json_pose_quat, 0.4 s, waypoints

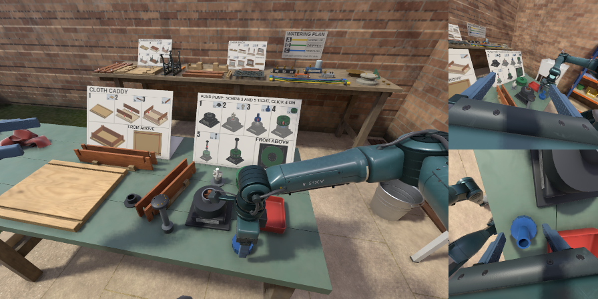R 378 -117 847, 2 5 -100, 96 -27 1, 77. L 504 316 1142, 28 -96 -7, -96 -29 2, 110. Base. Camera 115 -16 1339, 80 -15 -59, -19 -98 0
{"right": {"position": [0.378, -0.117, 0.847], "rotation": [0.011, -0.796, -0.605, -0.023], "gripper": 0.077}, "left": {"position": [0.504, 0.316, 1.142], "rotation": [0.413, 0.590, -0.432, 0.543], "gripper": 0.110}, "base": [0.000, 0.000, 0.000]}

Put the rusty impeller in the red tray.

{"right": {"position": [0.389, -0.109, 0.917], "rotation": [0.037, -0.872, -0.482, -0.076], "gripper": 0.037}, "base": [-0.001, 0.000, 0.000]}
